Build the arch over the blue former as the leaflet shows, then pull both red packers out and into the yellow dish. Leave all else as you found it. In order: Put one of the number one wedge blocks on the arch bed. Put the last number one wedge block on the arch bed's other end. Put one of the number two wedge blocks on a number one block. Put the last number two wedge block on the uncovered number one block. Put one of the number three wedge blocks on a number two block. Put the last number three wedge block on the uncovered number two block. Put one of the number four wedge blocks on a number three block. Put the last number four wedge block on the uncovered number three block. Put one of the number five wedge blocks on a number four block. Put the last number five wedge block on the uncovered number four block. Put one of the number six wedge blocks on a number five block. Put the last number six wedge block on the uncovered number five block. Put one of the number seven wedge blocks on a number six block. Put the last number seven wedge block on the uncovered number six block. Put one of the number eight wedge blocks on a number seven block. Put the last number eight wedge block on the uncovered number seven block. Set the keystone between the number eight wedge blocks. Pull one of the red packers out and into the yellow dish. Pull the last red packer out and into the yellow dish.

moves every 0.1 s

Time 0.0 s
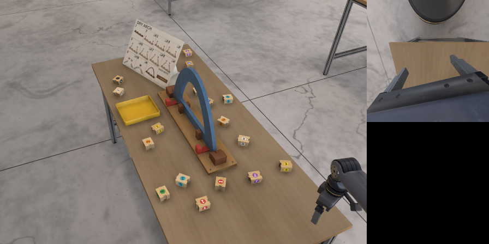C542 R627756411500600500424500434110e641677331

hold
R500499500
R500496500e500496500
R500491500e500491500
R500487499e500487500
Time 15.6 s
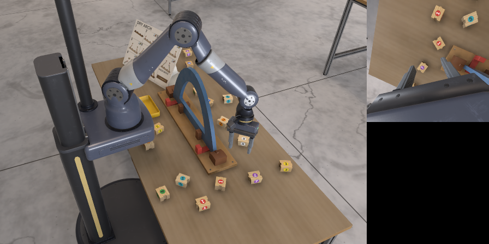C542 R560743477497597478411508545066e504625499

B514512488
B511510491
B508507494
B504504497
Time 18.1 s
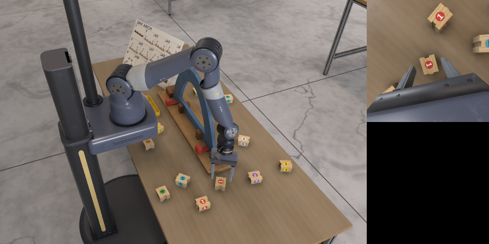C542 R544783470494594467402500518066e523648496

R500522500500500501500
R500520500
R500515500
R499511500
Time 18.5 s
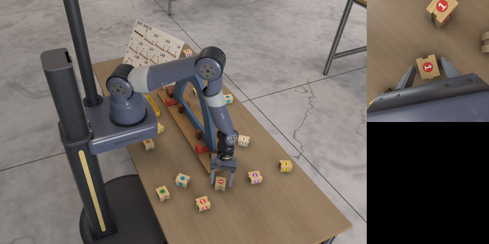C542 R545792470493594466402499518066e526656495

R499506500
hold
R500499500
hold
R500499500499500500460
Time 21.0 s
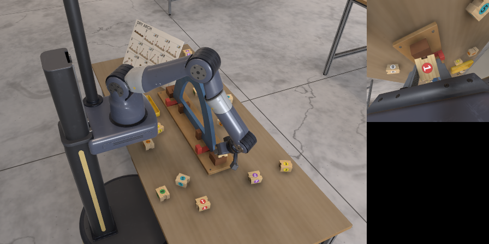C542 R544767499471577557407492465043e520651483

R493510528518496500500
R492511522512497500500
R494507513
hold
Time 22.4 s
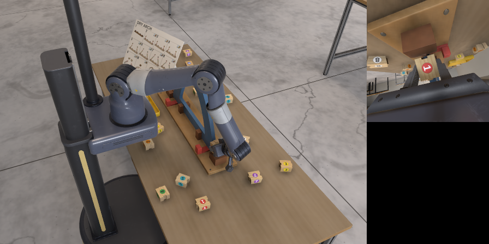C542 R541775512469565570409501459043e525662484

R499503500
R500502500
hold
hold
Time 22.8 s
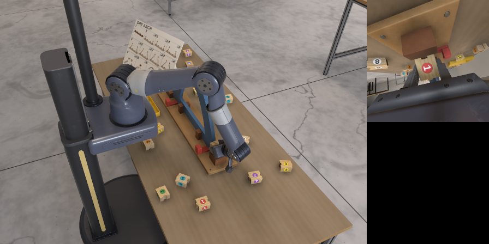C542 R541777512469565570409500459043e525663484

R499499500
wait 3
R500500500500500500523
hold
hold
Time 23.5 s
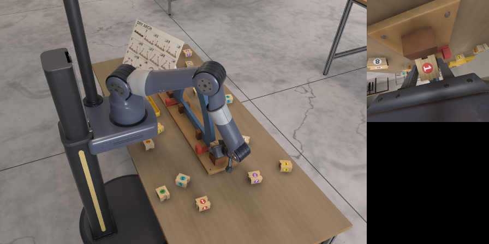C542 R541777512470565570409501459051e525663484

hold
hold
hold
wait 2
R502491492
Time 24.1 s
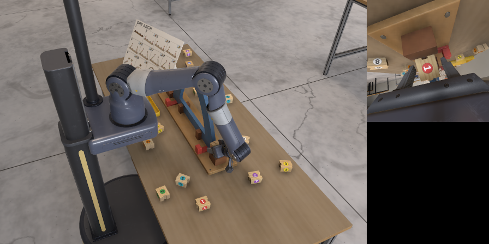C542 R541777512469565570409501459066e525663484

R505485483498503502500
R504486478494511507500
R501491477490520512500
R497495477487527515500
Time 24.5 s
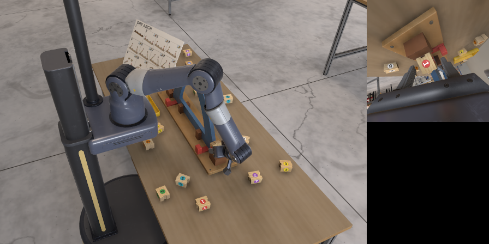C542 R542771502476569568403485480066e521658479

R494499477487530517500
R494501478488531517500
R494502480489532517500
R494502481490534516500
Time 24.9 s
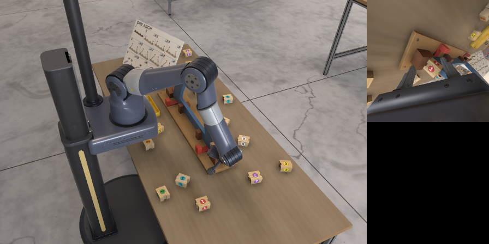C542 R540772494487575565410463524066e516653474

R493502481492534516500
R494502482493534515500
R495503483495535515500
R495503484497536515500
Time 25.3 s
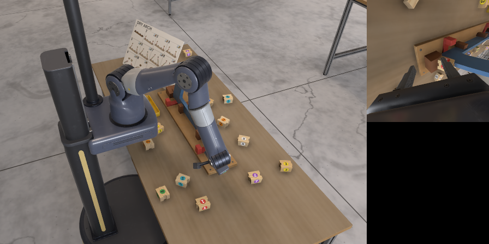C542 R537773485504580560451449571066e510649469

R495502484498536514500
R495502485499535513500
R495502485501536513500
R496502485503536512500
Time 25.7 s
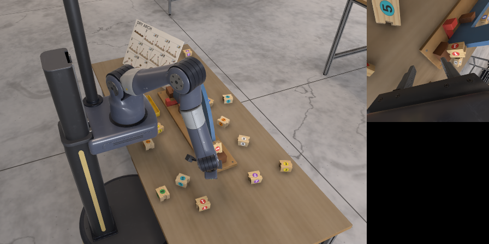C542 R535774479517582555498444583066e505647464

R496501485504536512500
R496501486506536511500
R496501486507536511500
R496502485508535510500
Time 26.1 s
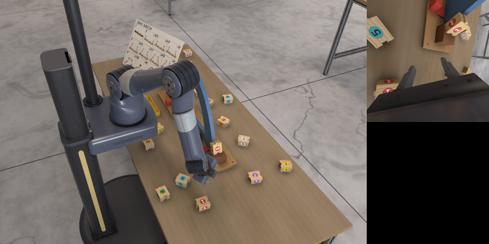C542 R534775472533581548555442560066e500646459

R496502485510536510500
R496501486512536509500
R496501486513535508500
R495501485514534508500
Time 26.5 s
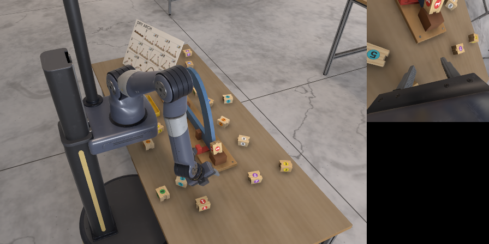C542 R532776465547578542582445511066e495648453

R495501484515533508500
R494501484517534507500
R494502484518533506500
R494501483519532505500
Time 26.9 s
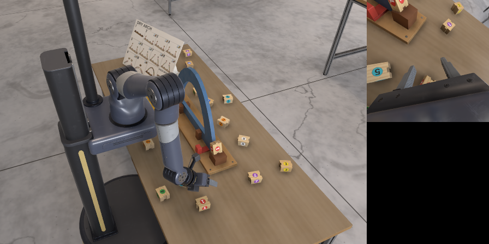C542 R530777458558573536579458457066e489650448

R493502482520532505500
R493502483521531504500
R494502483521529503500
R494503485519525502500
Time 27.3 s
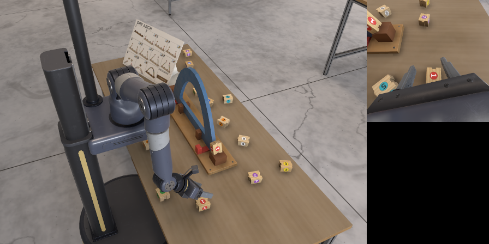C542 R527778451568567530556479420066e483655441

R495504488517521501500
R496505491514516501500
R498505494510511501500
R499503497505506500500
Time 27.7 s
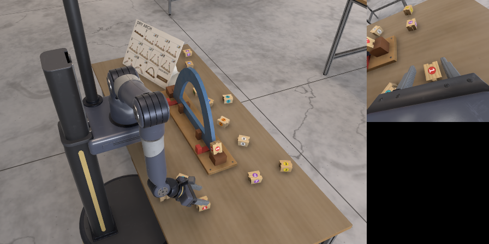C542 R525780447574562525532500405066e479660437

R499501500502502500500
hold
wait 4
R501500501
hold
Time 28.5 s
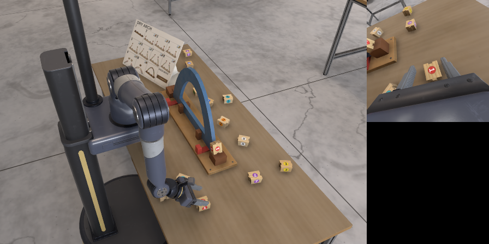C542 R525780447575562525532501405066e478660437

hold
hold
R501509500499499500500
R503519500499497500500
R503523500
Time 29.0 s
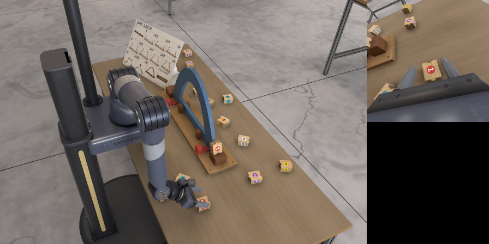C542 R526784446574562526534500406066e479664436

R502521500500498499500
R500516500
R499511500
R500506500
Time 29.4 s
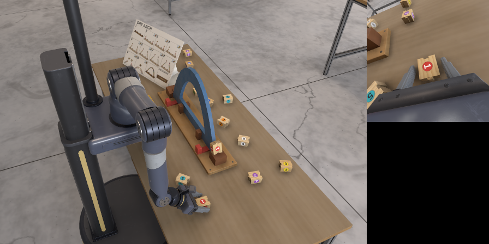C542 R526792446574561528536500407066e480672434

R500502501
hold
hold
R500499501500500501460
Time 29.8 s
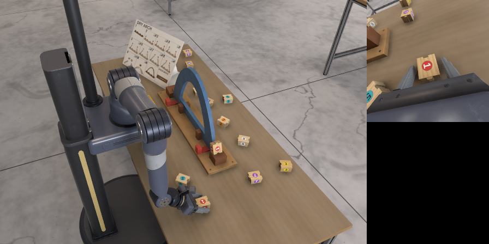C542 R526792446574561528535500406066e480673434

R500499501500500501460
R500499500500500500460
R500500500500500500460
R500500501500500500460
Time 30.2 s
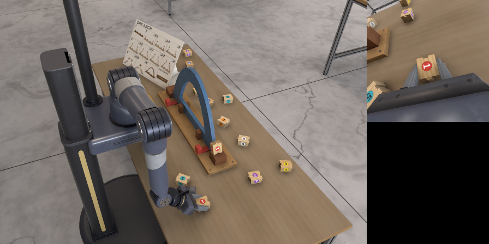C542 R526792446574562528535500406044e480672434

R500500501500500500490
R500498501500500500490
R501488503499500500490
R504476508497499500500
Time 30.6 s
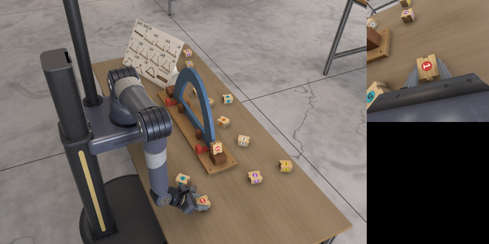C542 R527790447574562527535500406043e481670435

R509469519494497501500
R513465531492495503500
R514463541490492504500
R513462547489491506500
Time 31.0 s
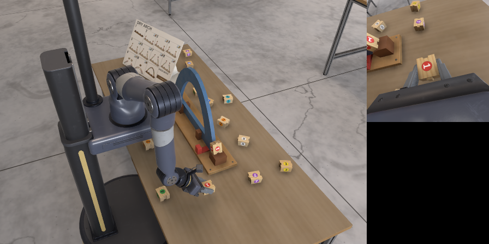C542 R532776458569568525542490410043e489652446

R510464551490490507500
R506466554491489509500
R501467555491487510500
R495468557492486511500
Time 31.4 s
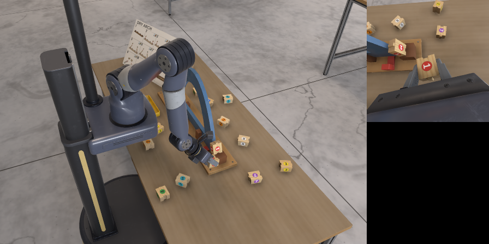C542 R535761481555580524558484420043e496630471

R488472556493486512500
R482474557493486512500
R477476557493485511500
R472479555494485511500
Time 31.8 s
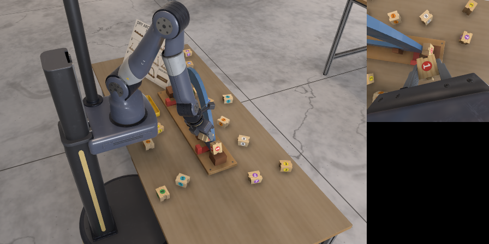C542 R528749506535590525576488436043e491614497

R468482554495485510500
R466485553495485509500
R464487553495485507500
R463488553494486506500
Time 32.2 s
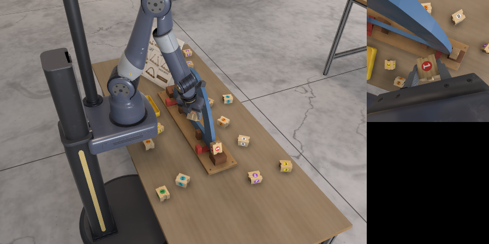C542 R514743529518596522589494455043e479606516

R464490550494487504500
R466492547494487503500
R468494544494488502500
R470496543493489501500
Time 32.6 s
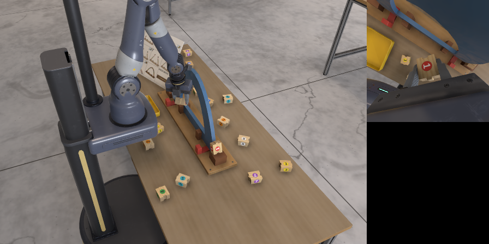C542 R499739550511598515596493473043e468603528

R471497545492489500500
R472498546492489499500
R473500549491488498500
R474503554489487498500
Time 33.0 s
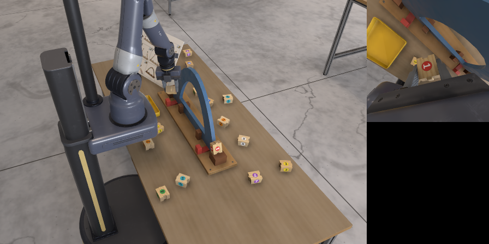C542 R487738570512599504599488491043e461603540

R479505557488487498500
R484507559488487498500
R489510560488487499500
R495513560488487500500
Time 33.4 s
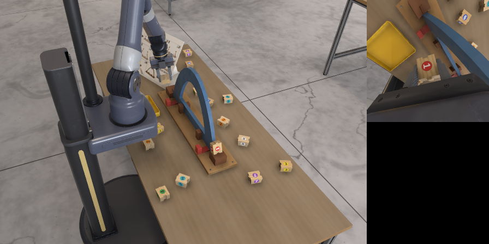C542 R480741596516598488598486513043e458612561

R501517558490487502500
R505521557491488503500
R510527553492489504500
R514533545493490505500
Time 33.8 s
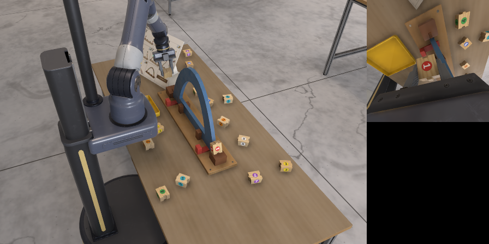C542 R481748618515596477595492531043e461629582

R516537531496492504500
R514538517498495503500
R511533504499497502500
R508525497
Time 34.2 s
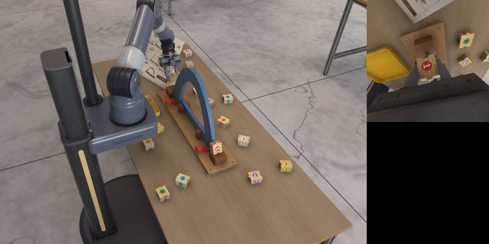C542 R488766630512595472591501541043e466646593

R504513496
hold
hold
hold
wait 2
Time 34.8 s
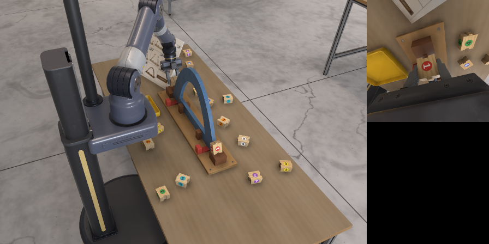C542 R489769630512595472591500541043e467648594

R499499497
hold
hold
hold
R501510493501501499500
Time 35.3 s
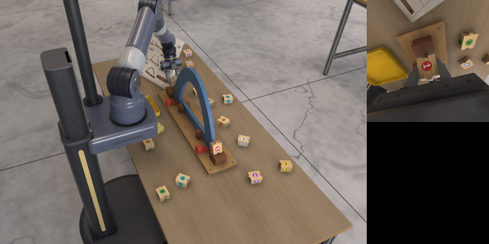C542 R489769629512595472591500541043e467648594

R501520488
R501518489
R501511494
R501506497
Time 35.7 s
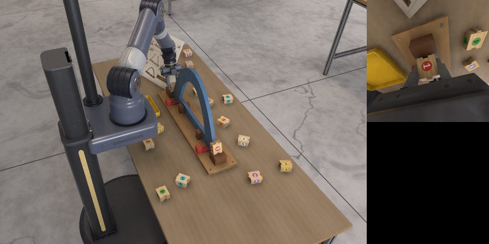C542 R489776626513595473592499540043e468651595

R501504498
R500503499
R500503499
hold
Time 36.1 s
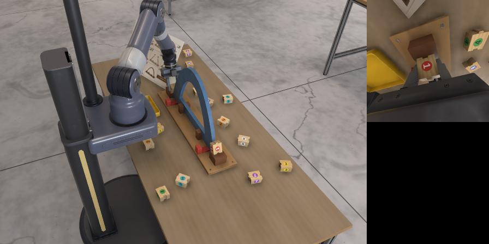C542 R489778625513595473592499540043e469652596

hold
R500499499
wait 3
R500499499500500500523
hold
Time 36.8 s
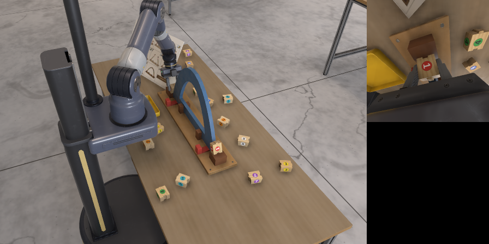C542 R489778625513595473592499540049e469652596

hold
hold
hold
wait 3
R498489504
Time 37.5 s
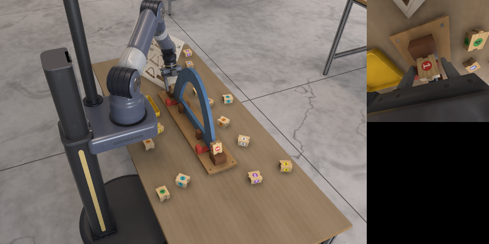C542 R489778625513595473592499540066e469652596

R496476508
R496463513501500501500
R501457515502499503500
R517457512505497506500
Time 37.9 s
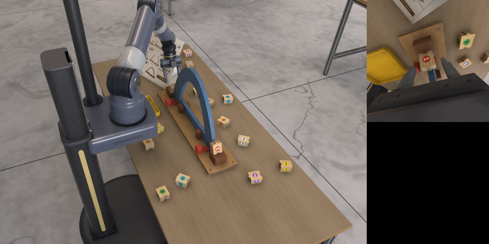C542 R489764631511596475591500541066e467644592

R535465505508495510500
R548482493510494514500
R553500482511494515500
R553510473512494515500
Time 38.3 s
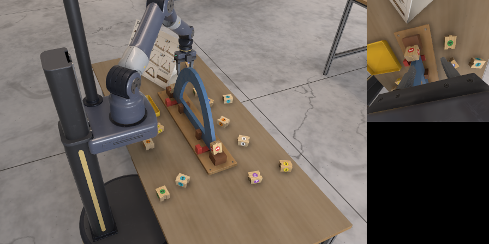C542 R507755629495599489587510549066e481639582

R550514468512493514500
R546515465512493513500
R544515463513494512500
R542515459515494510500
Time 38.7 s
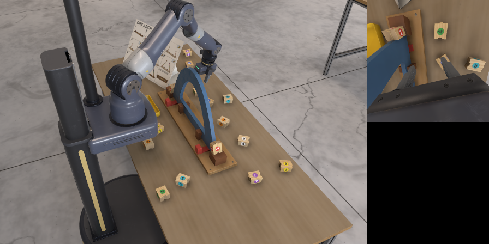C542 R528762615475597506579517559066e501644571

R540516457516494509500
R537517455516494508500
R535517454516495507500
R532516453515496506500
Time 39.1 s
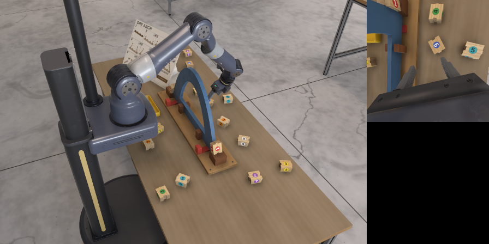C542 R544769596462589526572511569066e518653555

R529517453514496505500
R524517458512496505500
R519515464510497504500
R514514472508498503500
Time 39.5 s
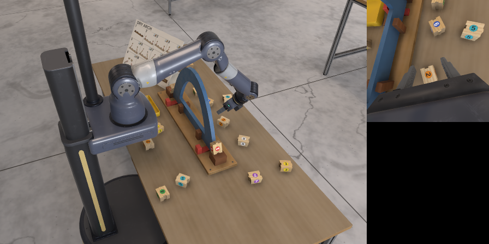C542 R555776578454580539568502574066e529666539

R509513480506498503500
R504508490
hold
hold
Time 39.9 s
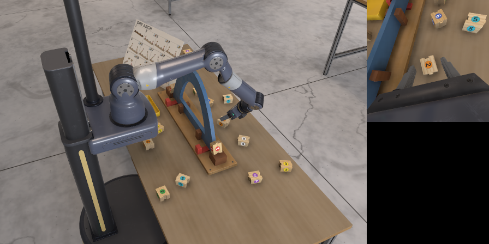C542 R558780572452576543566500575066e532672535

hold
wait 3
R499499501
hold
hold
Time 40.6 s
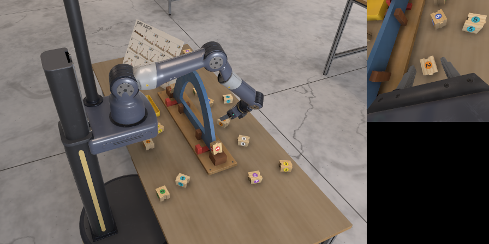C542 R558780572452577542566500575066e532672535

hold
R494508502500498500500
R489517505501497500500
R491522504
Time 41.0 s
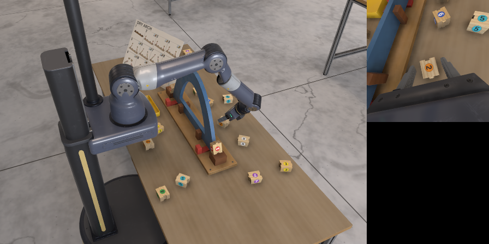C542 R555785574450576542564500577066e532675536

R497521501
R499518499
R499513499
R499507499
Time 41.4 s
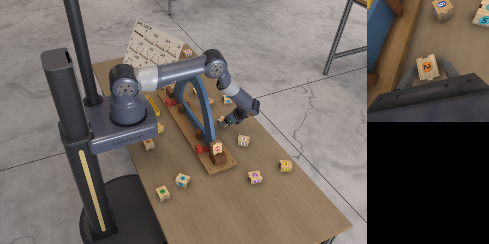C542 R555792574450576542564500577066e533681537

hold
hold
R500499500
R500499500500500500460
R499499500500500500460
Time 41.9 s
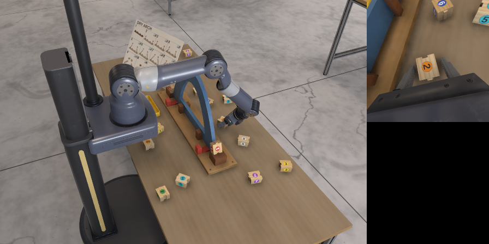C542 R555792574451576542564500577066e533682537

R499499499500500500460
R500499499500500500460
R500499499500500500460
R499500500500500500490
